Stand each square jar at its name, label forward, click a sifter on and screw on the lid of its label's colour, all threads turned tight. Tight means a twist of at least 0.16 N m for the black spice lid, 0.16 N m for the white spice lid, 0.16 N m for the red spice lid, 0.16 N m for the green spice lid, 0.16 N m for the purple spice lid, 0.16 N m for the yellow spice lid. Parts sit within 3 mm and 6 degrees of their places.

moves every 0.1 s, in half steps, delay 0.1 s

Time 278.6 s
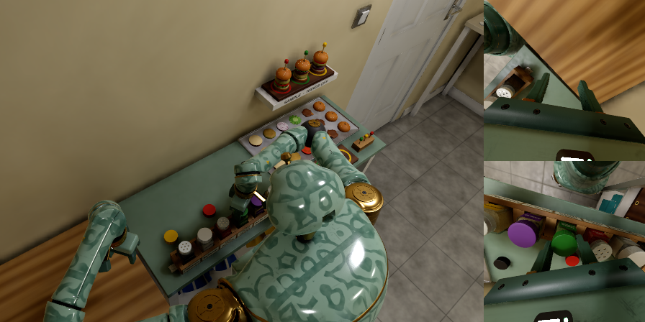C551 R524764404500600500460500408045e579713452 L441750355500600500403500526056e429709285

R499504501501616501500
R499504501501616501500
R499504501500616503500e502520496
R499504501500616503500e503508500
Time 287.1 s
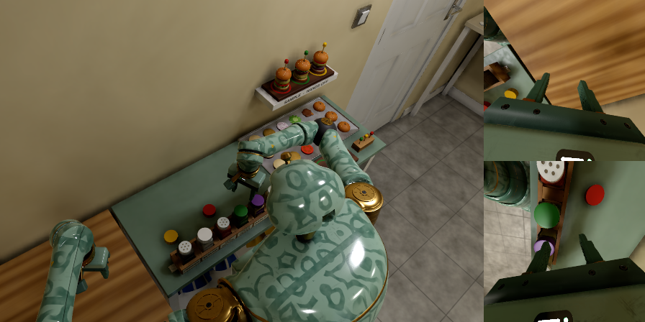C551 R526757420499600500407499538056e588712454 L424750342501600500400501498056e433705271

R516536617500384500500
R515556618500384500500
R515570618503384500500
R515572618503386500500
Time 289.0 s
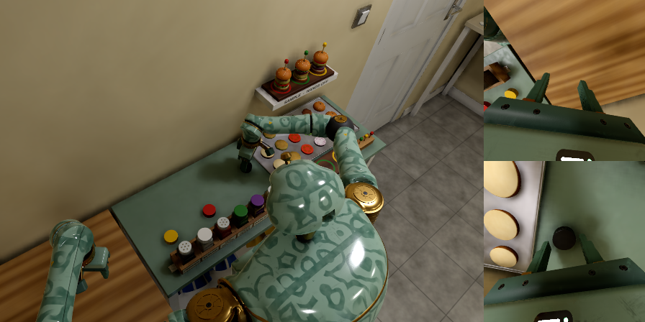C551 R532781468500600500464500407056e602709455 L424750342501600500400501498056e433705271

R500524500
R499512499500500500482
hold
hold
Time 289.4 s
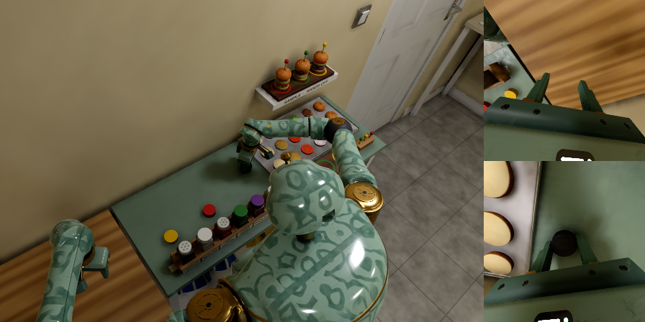C551 R532786468500600500464500407045e601711455 L424750342501600500400501498056e433705271

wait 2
R503498500500500500490
R501496499
R499492499500498500500
R496486493500494500500
R485470473500474500500
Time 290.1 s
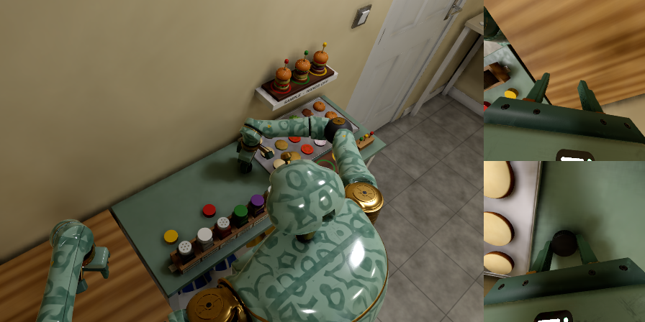C551 R532785468500600500464500407045e601711455 L424750342501600500400501498056e433705271

R472452450500452500500
R456432424500424500500
R444420405500406500500
R437418395499396499500
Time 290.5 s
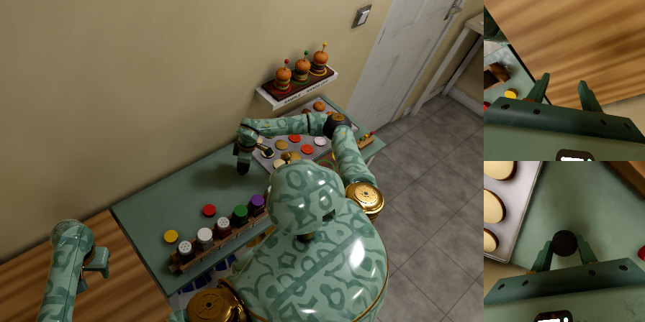C551 R528778461500600501487501401045e598706455 L424750342501600500400501498056e433705271

R437424392499392499500
R436440390499390499500
R437458392500392500500
R434476392500392500500
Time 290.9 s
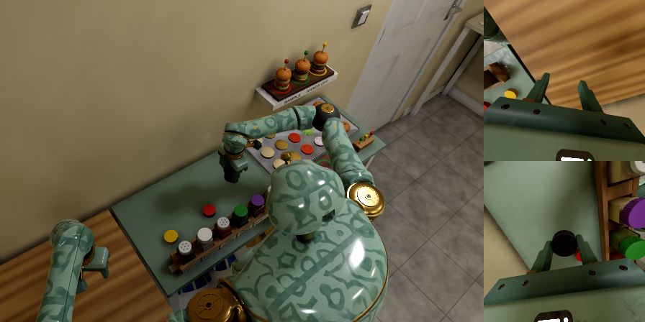C551 R513761436500600500566500425045e583695453 L424750342501600500400501498056e433705271

R435490393500392500500
R435498393499392499500
R435500393497392500500
R435500393499392501500e410496445
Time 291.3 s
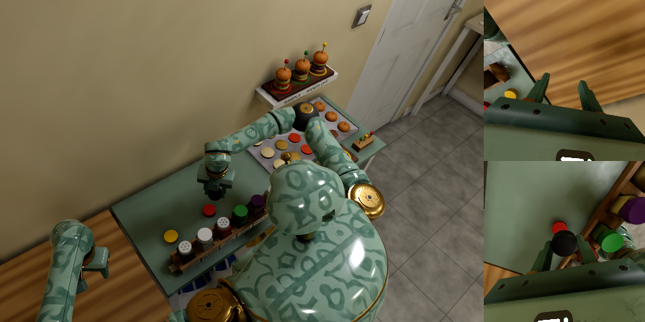C551 R500758414501600501600499493045e564689446 L424750342501600500400501498056e433705271

R435500393499392501500e410502436
R435500393499392501500
R435498396499394501500
R439498400499400501500
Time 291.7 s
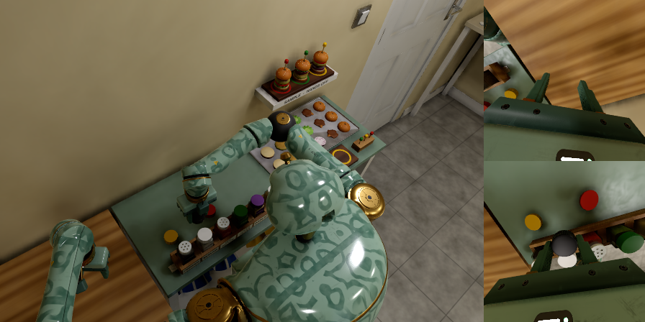C551 R487758391501600500576499565045e546689432 L424750342501600500400501498056e433705271

R446500411500410500500
R461500438499436501500
R477498464499462501500
R491498487500484503500
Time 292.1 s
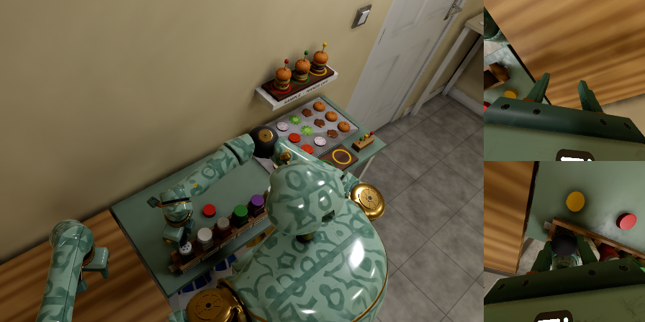C551 R477758373501600500524499597045e533688416 L424750342501600500400501498056e433705271

hold
R500500500500500500500
hold
hold
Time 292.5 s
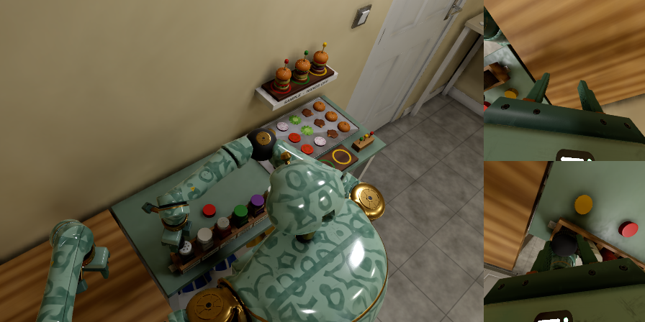C551 R475758371500600500516500599045e532688414 L424750342501600500400501498056e433705271

hold
hold
R508498500499500493500
R516500496496500487500
R520504495496500481500
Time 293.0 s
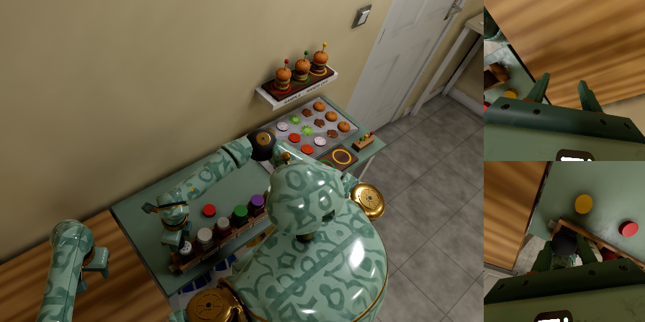C551 R476758371502600500516500599045e532688414 L424750342501600500400501498056e433705271

R520508495496500481500
R516508496498504486500
R514508498500510494500
R514506498500524500500
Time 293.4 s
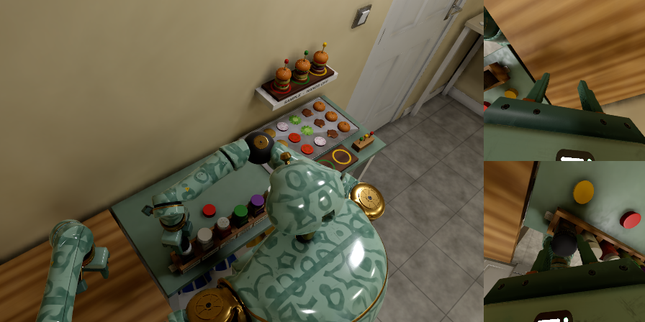C551 R479759370514599497517500598045e531689412 L424750342501600500400501498056e433705271

R516504496500540503500
R511504498501552507500
R504506499507556513500
R501508499512556519500e511504517
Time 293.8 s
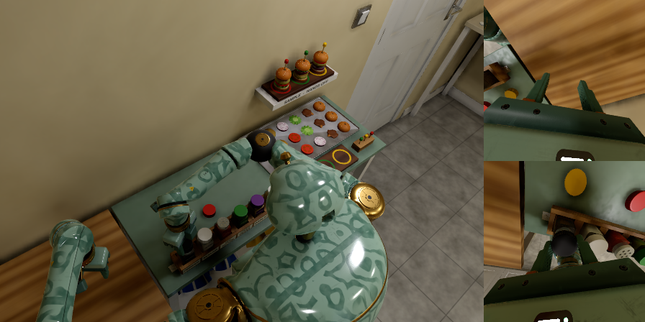C551 R482760370511599495542500591045e533690416 L424750342501600500400501498056e433705271

R500508497516554520500e507502510
R500508497514550515500e501502501
R500510500507550507500e496510498
R499512501497552500500
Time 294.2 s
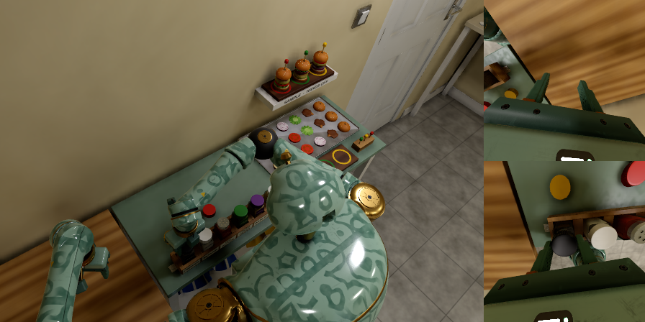C551 R482762369498600501570500572045e534691418 L424750342501600500400501498056e433705271

R500514500492552494500
R499506501493556496500
R500504500497564500500
R501504499499584501500 L500500500
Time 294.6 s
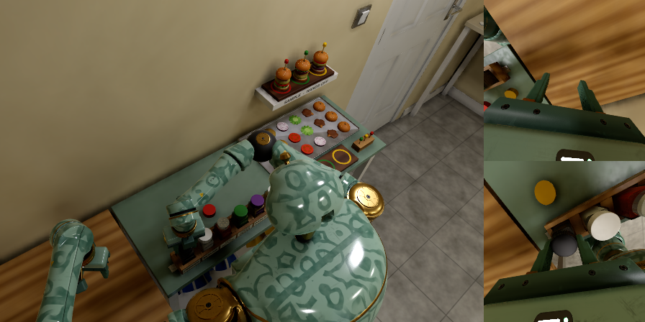C551 R481764370500600500593500536045e534694419 L424750342501600500400501498056e433706271

R501504499497604500500
R500504500497614500500e503530506
R500504500499616501500
R500504500499616501500
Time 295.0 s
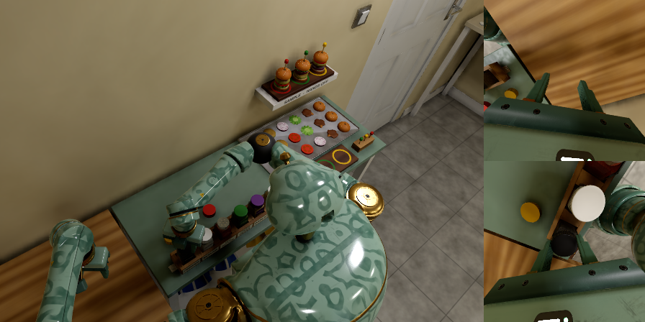C551 R481764370500600500595500469045e534698419 L424750342501600500400501498056e433706271

R500504500499616501500
R500504500499616501500e503534503
R500504500500616500500
R499504501499616501500
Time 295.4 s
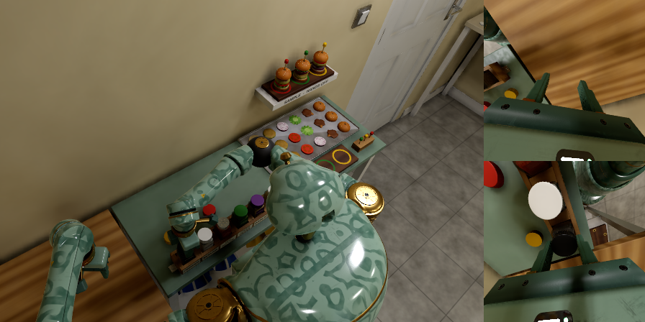C551 R481764370500600500542500409045e534703420 L424750342501600500400501498056e433705271

R500504503499616501500
R500504503500616500500
R500504503500616500500e503538497
R500504503500616500500
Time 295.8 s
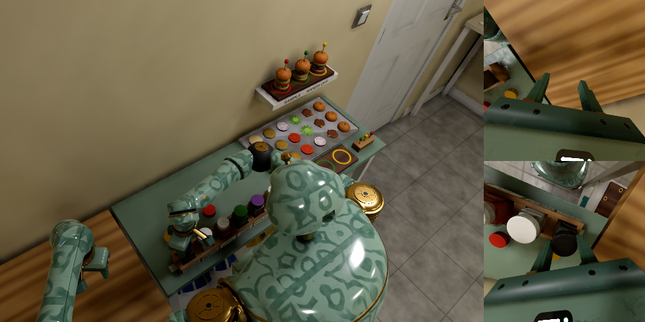C551 R481764370500600500461500408045e535709420 L424750342501600500400501498056e433705271

R500504503500616500500
R500504503500616500500e503520497
R500504503500616500500e501510499
R500504503500616500500e501504501
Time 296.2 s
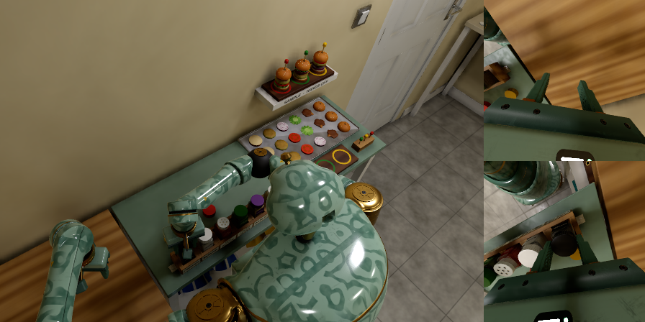C551 R481764370500600500406500466045e535715419 L424750342501600500400501498056e433705271

R500502503500616500500e501504501
R500502503500616500500e501500501
R500502503501612501500
R501502501501596501500
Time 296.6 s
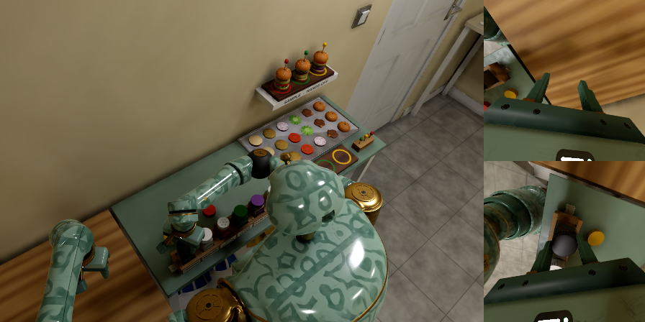C551 R481764370500600499411500546045e535715419 L424750342501600500400501498056e433705271

R500502503501574501500
R500502503500542500500
hold
hold
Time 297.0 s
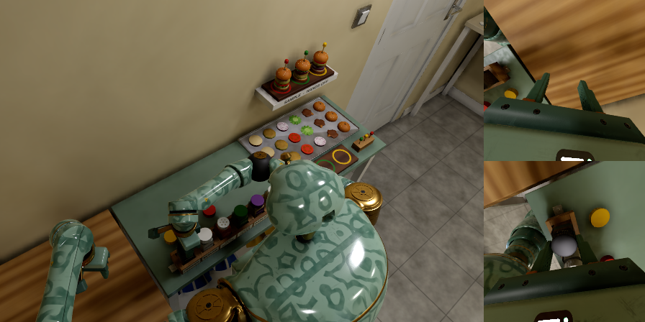C551 R482764370500600499446500584045e535718419 L424750342501600500400501498056e433705271

R500502503501500501510
R500502503501500501509
hold
hold
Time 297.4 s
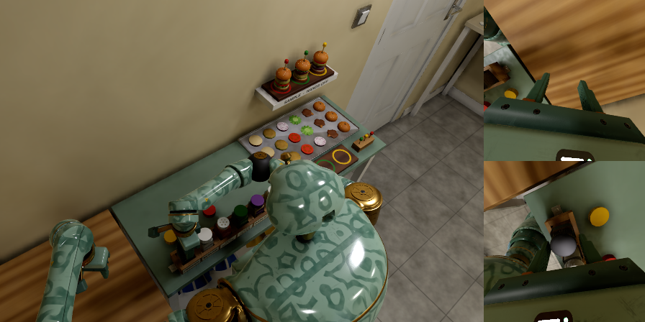C551 R481765370499600500448500586054e536719419 L424750342501600500400501498056e433705271

R501498499500496500500
R501498499500478500500
R501500499500454500500
R500500500501424499500
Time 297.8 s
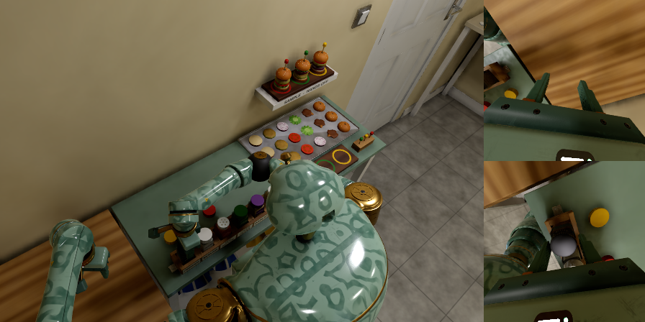C551 R481765370499600500443500582054e536718419 L424750342501600500400501498056e433705271

R500500500501404499500
R501498499500392500500
R503498500500390500500
R503498500500390500500
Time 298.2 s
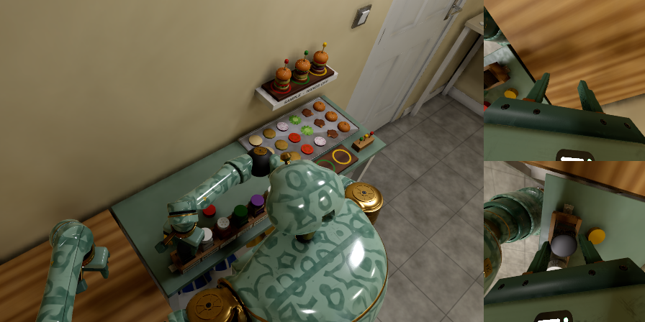C551 R481765370500600500405500533054e535712420 L424750342501600500400501498056e433705271

R500498500500392500500
R500500500500390500500
R500500500500390500500
R501498499500390500500
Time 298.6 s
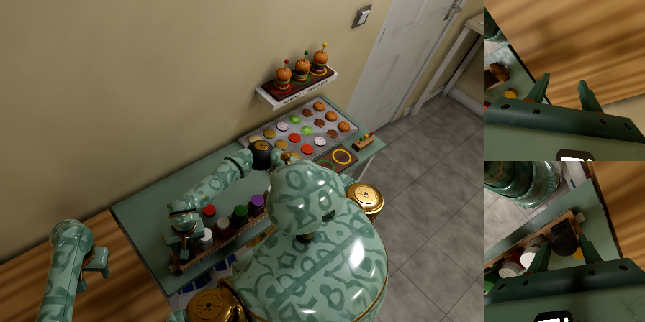C551 R481765370500600500410500456054e534706420 L424750342501600500400501498056e433705271

R501498499500392500500e500482500
R501498499500390500500
R500500500500390500500
R500498500500390500500
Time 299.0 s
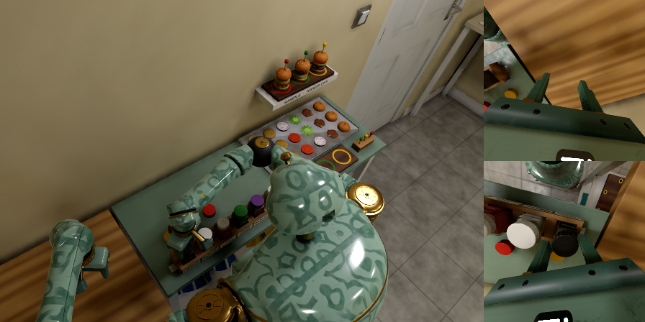C551 R482765370500600500468500405054e534701420 L424750342501600500400501498056e433705271

R500500500500390500500
R503498500500390500500
R503500500500390500500
R501498499500390500500
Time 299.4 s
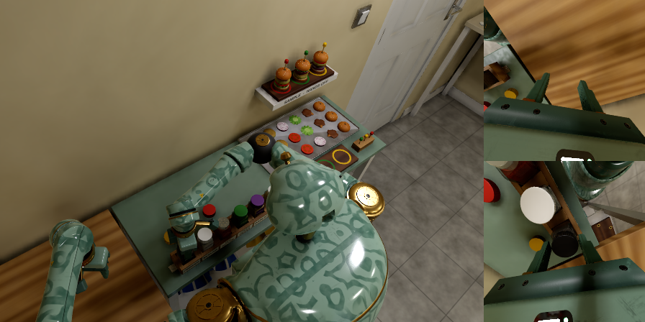C551 R481765370500600500544500410054e534696419 L424750342501600500400501498056e433705271

R500498500500394500500
R500498500500412500500e500496500
R500500500500436500500
R501500499500466500500
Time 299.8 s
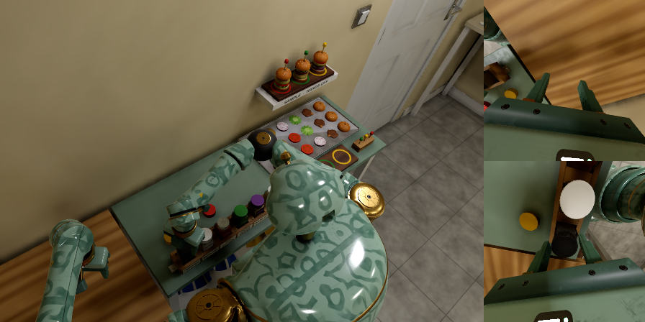C551 R481765370500600500593500463054e534693418 L424750342501600500400501498056e433705271

R501498499500488500500
hold
R500500500500500500484
hold
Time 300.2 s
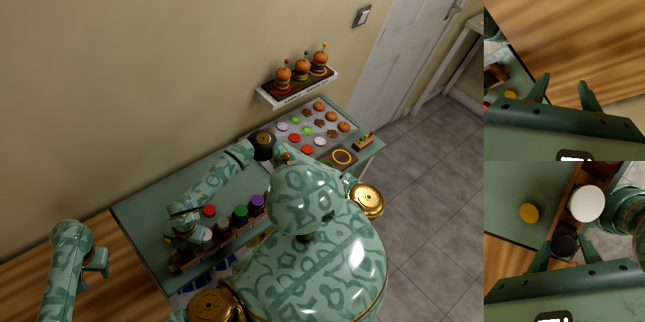C551 R482765370500600500597500478054e534693418 L424750342501600500400501498056e433705271

hold
hold
R500500500499506501492
R500500500499532501500
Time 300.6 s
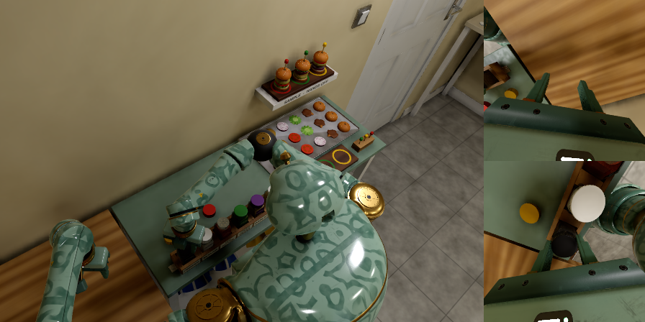C551 R481765370500600500597500477044e534693418 L424750342501600500400501498056e433705271

R500500500500564500500
R500500500501592501500
R500500500501606501500
R500500500501614501500
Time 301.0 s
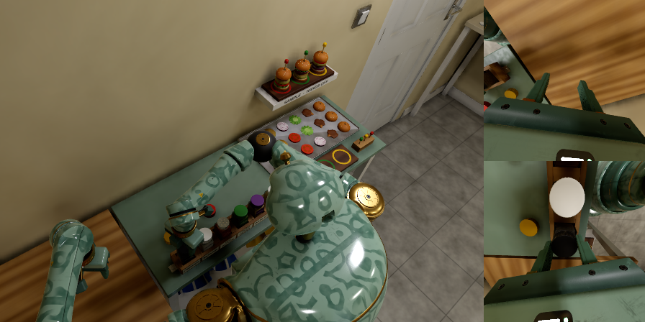C551 R482765370500600500581500441044e534694419 L424750342501600500400501498056e433705271

R500500503500616503500
R500500503500616503500
R500500503500616500500
R500500500500616500500e501528501
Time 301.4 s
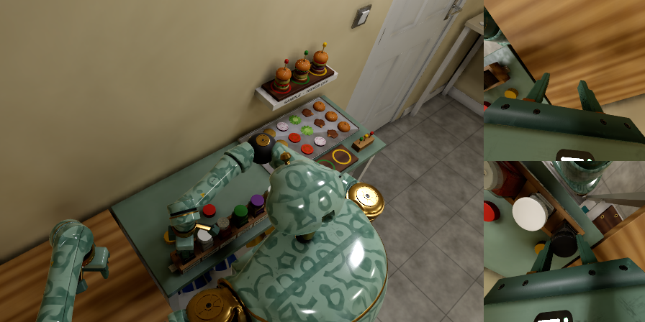C551 R482765370499600499513500401044e534698420 L424750342501600500400501498056e433705271

R500500500500616500500
R500500500500616500500
R500500500500616500500
R500500500500616500500
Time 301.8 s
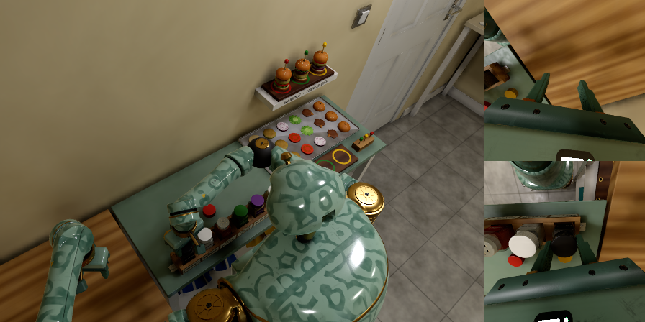C551 R481765370499600499428499431044e535704420 L424750342501600500400501498056e433705271

R501500501500614500500
R501500501500614500500e501534499
R501500501500616500500
R501500501500616500500
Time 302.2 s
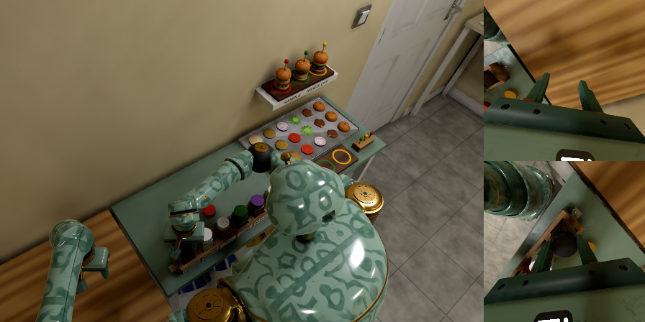C551 R481765370499600499400499506044e535709420 L424750342501600500400501498056e433705271

R501500501500614500500
R501500501500606500490
R500500500500590500490
R500500500500562500490
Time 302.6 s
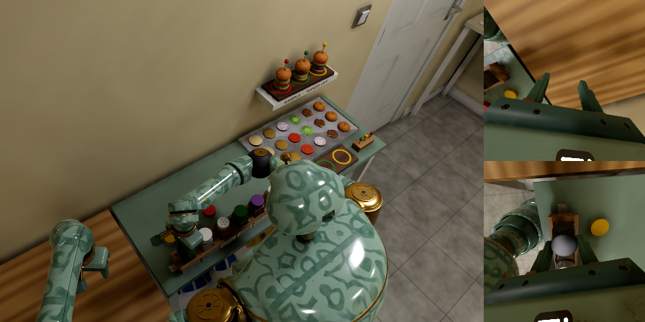C551 R482765370500600500430500572046e535715419 L424750342501600500400501498056e433705271

R499500501500536500500
R499500501
hold
hold
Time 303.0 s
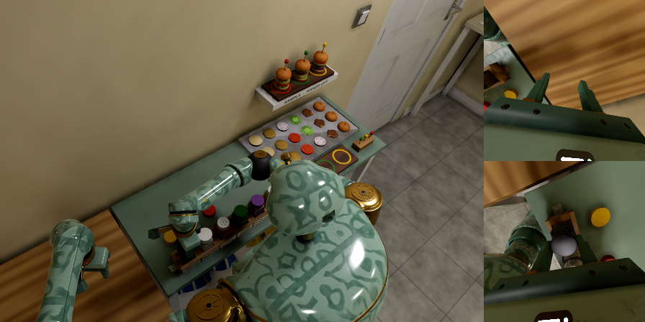C551 R482765370500600500446500584045e535717419 L424750342501600500400501498056e433705271

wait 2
R499500501501490501500
R499500501501478501511
R499500501501480501500
hold
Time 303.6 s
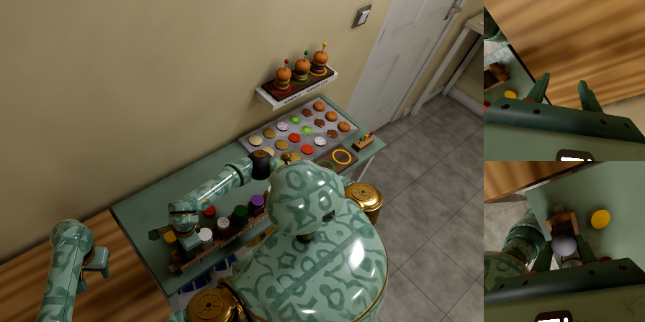C551 R482765370500600500440500580047e535716419 L424750342501600500400501498056e433705271

hold
R501498499
R501490499
R501482499
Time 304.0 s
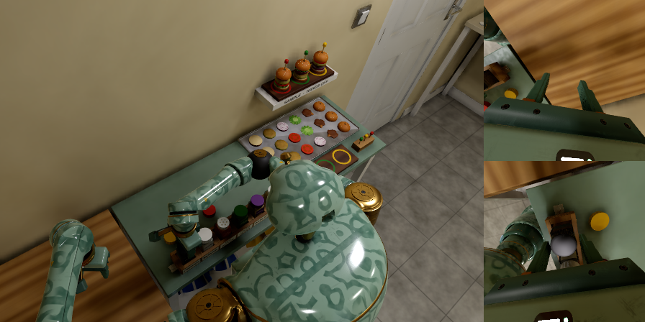C551 R481765370499600500437499578056e535716419 L424750342501600500400501498056e433705271

R501472499
R500468500500494500500
R494474508500468500500
R487488518500440500500
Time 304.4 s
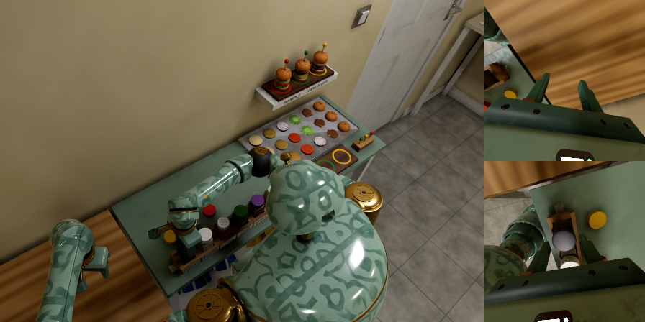C551 R481760370499600500436499577056e535713419 L424750342501600500400501498056e433705271

R481496529500412500500
R476500533500394500500e498474504
R475498535500386500500e500474503
R475502535500386500500
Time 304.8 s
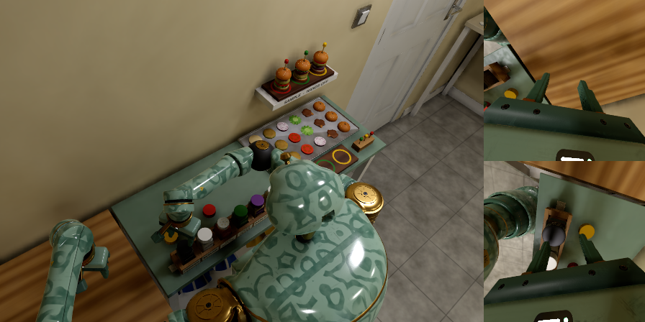C551 R477759375499600500405500530056e535707421 L424750342501600500400501498056e433705271

R475518535501386501500
R475540535501384501500
R473566536500384500500
R473580533500390500500
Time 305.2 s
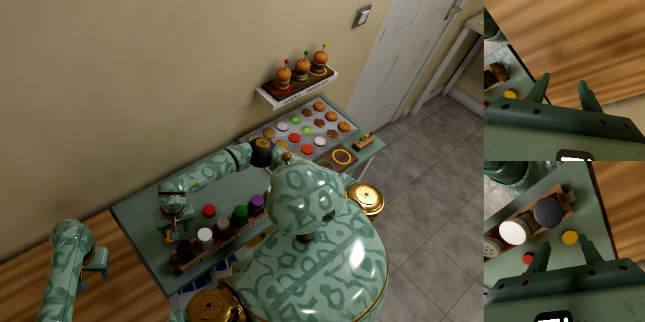C551 R473762381500600500408500460056e534703420 L424750342501600500400501498056e433705271

R481572526501412501500
R487550518501438501500
R494524508501468501500
hold
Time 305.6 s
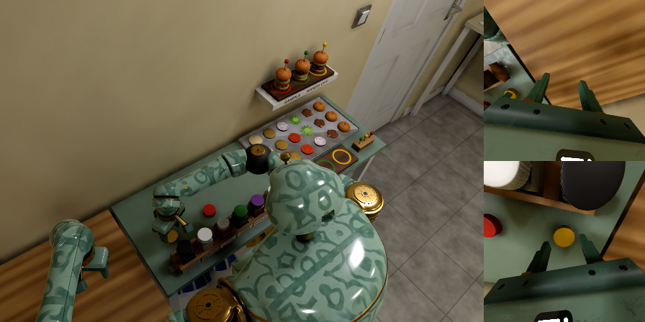C551 R467777388500600500460500409056e533708417 L424750342501600500400501498056e433705271

hold
hold
hold
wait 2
R503512500
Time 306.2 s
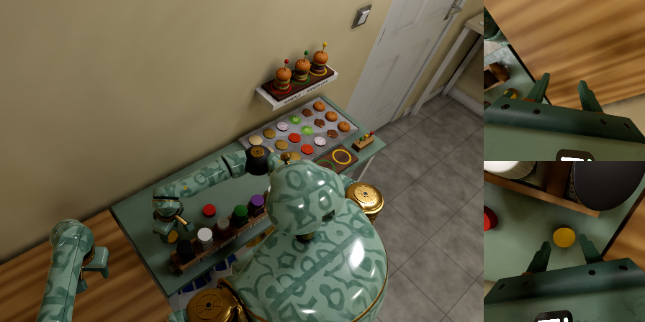C551 R467778388499600500464500407056e533709417 L424750342501600500400501498056e433705271

R503524500499500499500
R503534500
R501534499
R500522500
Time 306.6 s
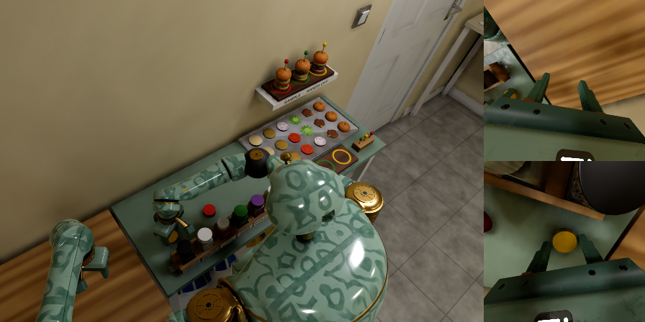C551 R468783388500600500464500407056e533711417 L424750342501600500400501498056e433705271

R500510500500500500482
hold
hold
hold
R501500499501500501491
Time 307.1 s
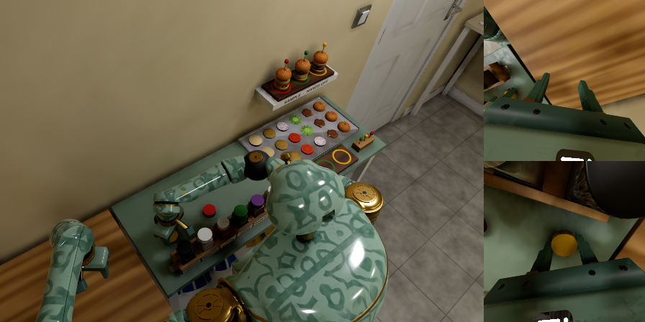C551 R467785388500600500464500407045e533713416 L424750342501600500400501498056e433705271

hold
R503496500500498500500 L503500500500496500500
R513484505500488500500 L512500510499484501500
R525464512500472500500 L526502525499468501500
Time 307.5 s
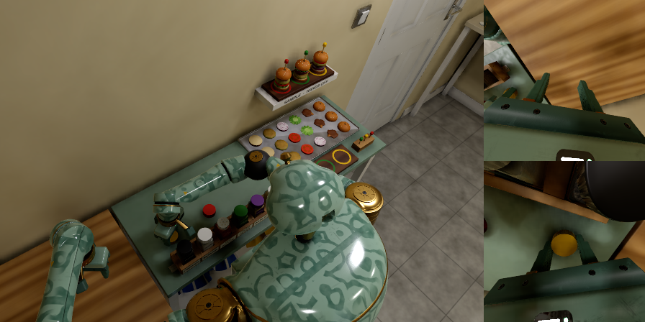C551 R468785388500600500465500406045e533713416 L424750342501600500400501495056e433705271

R556436527500442500500e540456564 L551506548500438500500
R582414541499414499500e562434584 L570512566500408500500
R600404548499396499500 L582516579501392501500
R609408552499388499500 L588522582501386501500
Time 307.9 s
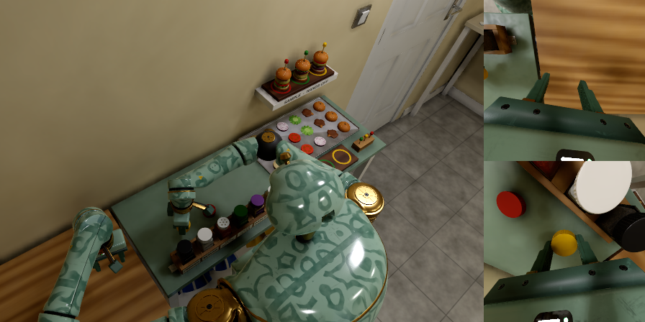C551 R480771395499600500511500401045e541704428 L435752353500600499414500448056e430707280

R612426552500386497500 L588530582500384500500
R612452552500386497500 L587536581501384499500
R610476553500384497500 L585544582501384499500
R610492553500384497500 L585548582501384501500
